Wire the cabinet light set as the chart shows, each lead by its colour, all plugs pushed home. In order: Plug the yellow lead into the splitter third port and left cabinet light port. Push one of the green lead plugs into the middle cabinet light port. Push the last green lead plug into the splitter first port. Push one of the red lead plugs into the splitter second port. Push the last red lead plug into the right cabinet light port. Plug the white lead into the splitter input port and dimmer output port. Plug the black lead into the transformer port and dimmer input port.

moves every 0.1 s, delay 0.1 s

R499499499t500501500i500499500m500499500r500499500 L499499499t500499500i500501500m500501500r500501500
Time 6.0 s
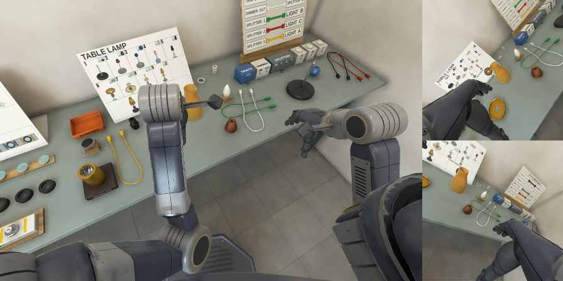C557 R564620328500600500486500599096t515488623i521606624m504606625r487607622l472604602e589623252 L477615336500600500514500401096t515512623i521394624m504394625r487393622l472396602e485619258

R492503502500496500500t500505501i500495501m500495500r500495500l500497502 L498501503500504500500t500496501i500505501m500505500r500505500l500503502
R481509508500489500500i500495501m500494500r500494500l500496502 L497505508500510500500t500495501i500505501m500506500r500506500l500504502
R469515514500483500500t500508501i500493501m500488500r500488500l500491504 L495509515500515500500t500492501i500507501m500512500r500512500l500509504
R460520519500478500500t500508500i500493500m500489500r500489500l501492504 L494511520500520500500t500492500i500507500m500511500r500511500l500508504
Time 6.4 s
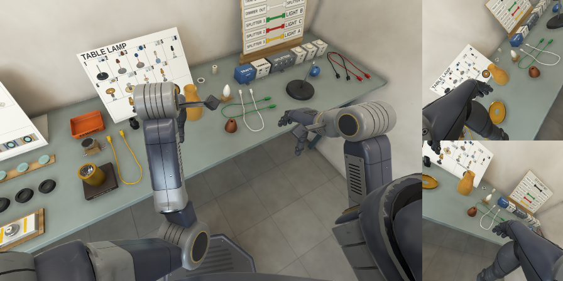C557 R558623331500600500475500597093t515493624i521601625m504601625r487601622l472601604e588624254 L477616339500600500504500400094t515508624i521399625m504399625r488399622l472399604e484619260

R456522521501475500500t500513500i500488500m500488500r500488500l500496502 L493512522501523499500t500487500i500512500m500512500r500512500l500504502
R455522521501474500500t500512500i500489500m500488500r500488500l501491503 L493512523501523499500t500488500i500511500m500512500r500512500l501509503
R455522520501474500500t500513500i500488500m500488500r500488500l500490502e504491529 L494512522500523500500t500487500i500512500m500512500r500512500l501510502
R455522520501474500500t500513500i500488500m500488500r500488500l500487501e503489533 L494512522501524500500t500488500i500512500m500512500r500512500l500513501
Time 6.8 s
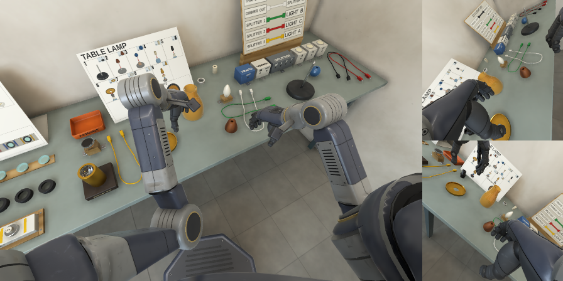C557 R539633340500600499441501581065t515506624i521587626m504586625r488586622l473589609e588622262 L474622349500600500470500405065t515494624i521412625m504414625r488414622l473411609e480618267

R461519518501478501500t500511500i500489500m500488500r500488500l499493499e499490532 L494510519501521500500t500489500i500511500m500512500r500512500
R469515515501483501500t500510500i500488500m500488500r500489500 L494508515501516500500t500490500i500512500m500512500r500511500l499505498
R480508509501489501500t500509500i500493500m500495500r500495500l500492499 L497504508501510500500t500491500i500507500m500505500r500505500l500508499
R492502502t500502500i500494500m500496500r500496500l500495500 Lt500496500i500506500m500504500r500504500l500505500
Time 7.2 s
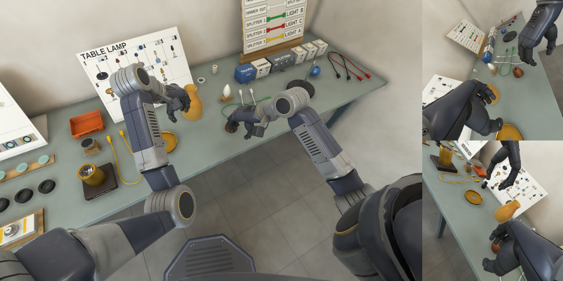C557 R524641348500600500419501559037t515520624i521573626m504571625r488571622l472579609e589618275 L472626357500600500444500417038t515481624i521427626m504429625r488429622l472422609e476615275

Rt500503500i500496500l500495500 Lt500497500i500504500l500506500
R500499498500500500500t500501500i500498500l500497500 L499499498t500501500i500501500m500501500
Rt500507499i500496499m500498499 Lt500495499i500503499m500502499
Rt500502500i500499500m500499500 L499500500t500497500i500501500m500501500
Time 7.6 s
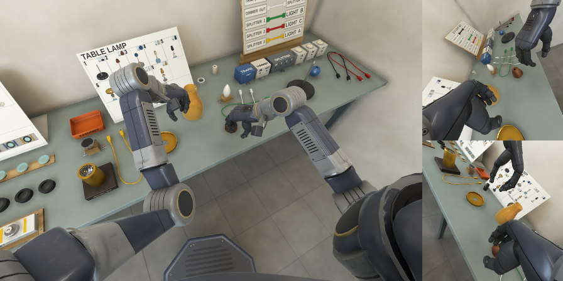C557 R523641348500600500418500557029t515524624i521568625m504568625r488569622l472572609e588617278 L472626358500600501443500418031t515477624i521431625m504431625r488431622l472429609e475614276

Rt500507498i500496499m500498499 Lt500495499i500503499m500502499
Rt500499500i500501500m500501500 Lt501491498i500505499m500503499
Rm500501500 Lt500501500i500499500m500499500
R499499498 L499499498
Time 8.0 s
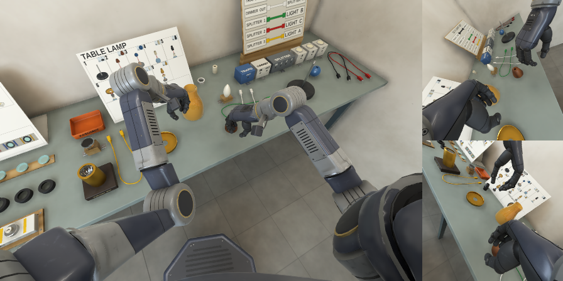C557 R523641348500600500418500557024t515528623i521566625m504568625r488569622l472571609e588617277 L472626358500600501443500418020t516470623i521435624m504434624r488431622l472429609e476614276

Rt500498501 Lm500498501
hold
hold
B501501502
B506507511
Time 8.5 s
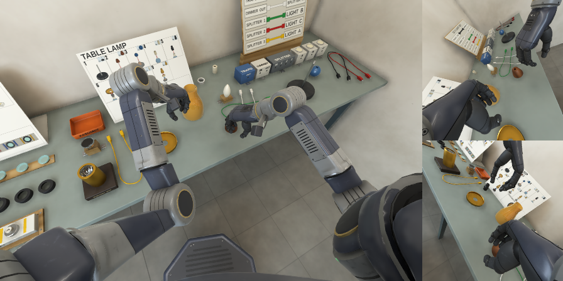C557 R523641348500600500418500557028t515525625i521568625m504568625r488569622l472571609e588617277 L472626358500600501443500418028t515475624i521432625m504432625r488431622l472429609e476614276

B516517526
L496500501499500499500 B526527543
L493502503 B532535556
B536541563
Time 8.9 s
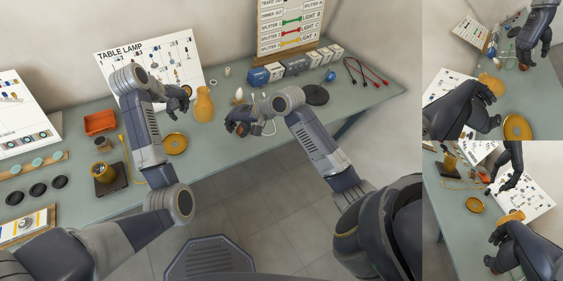C557 R521641349499600500418499557028t515525625i521568625m504568625r488569622l472571609e585617280 L471625359499600500443500418028t515475624i521432625m504432625r488431622l472429609e473614279

B537542564
B534538559
B527531550
B519522536
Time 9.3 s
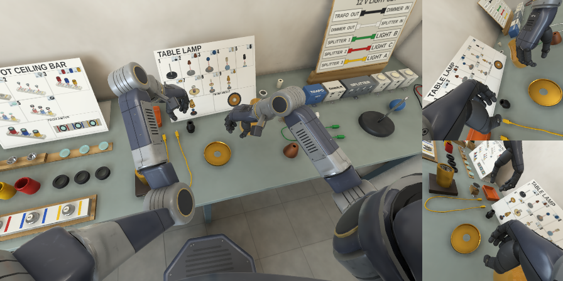C557 R523641348500600499418501557028t515525625i521568625m504568625r488569622l472571609e589617276 L473626357501600499443500418028t515475624i521432625m504432625r488431622l472429609e477614275

B510511519
hold
hold
hold
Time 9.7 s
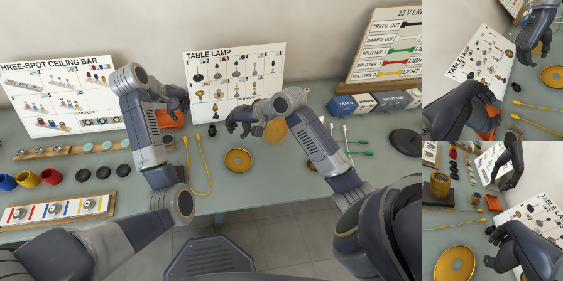C557 R523641348500600500418500557028t515525625i521568625m504568625r488569622l472571609e589617277 L473626357500600500443500418028t515475624i521432625m504432625r488431622l472429609e477614276

hold
hold
hold
hold
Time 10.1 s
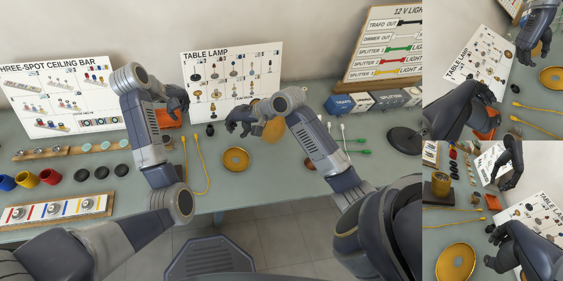C557 R523641348500600500418500557028t515525625i521568625m504568625r488569622l472571609e588617277 L472626358500600500443500418028t515475624i521432625m504432625r488431622l472429609e476614277

hold
hold
hold
Lt500501501i500497501m500499500
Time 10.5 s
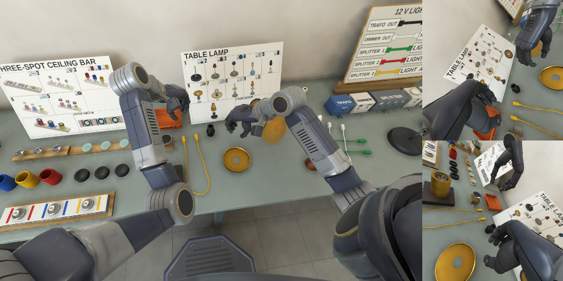C557 R523641348500600500418500557028t515525625i521568625m504568625r488569622l472571609e588617278 L472626358500600500443500418028t515475624i521432625m504432625r488431622l472429609e475614277

Lt499510502i501490502m500493501r500506497l501502500
Lt500520502i502475502m501482502r501519484l504516494
Lt500530500i502471500m501474502r502529464l506529479
Lt501525498i502474497m502471500r502521455l506529461
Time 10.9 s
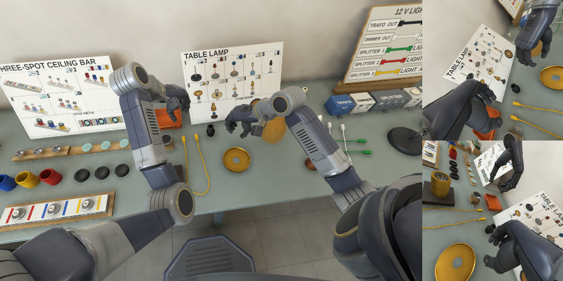C557 R523641348500600500418500557028t515525625i521568625m504568625r488569622l472571609e588617277 L472626358500600500443500418046t515484626i522421628m504424626r488439617l474433608e476614277

Lt500518497m501478498r501510464l502516459
Lt500509498r501500480
Li500498499
Lr500499496l500499497
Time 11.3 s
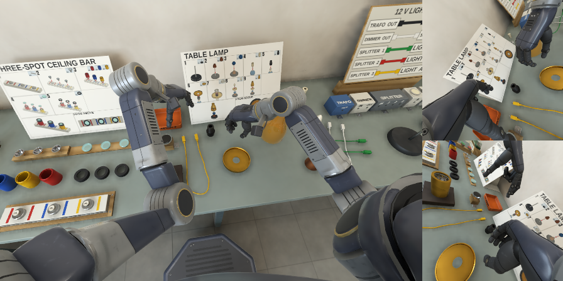C557 R523641348500600500418500557028t515525625i521568625m504568625r488569622l472571609e588617277 L472626358500600500443500418096t515511623i524395625m506394626r490460569l479461562e476614277

Rt500499500i500503501 Ll500500498
Rt500490501i501511502m500507501r500494497l500498500
Rt500478501i502524502m501519502r501478483l503484494
Rt501473500i502532499m502529502r502473465l507469476
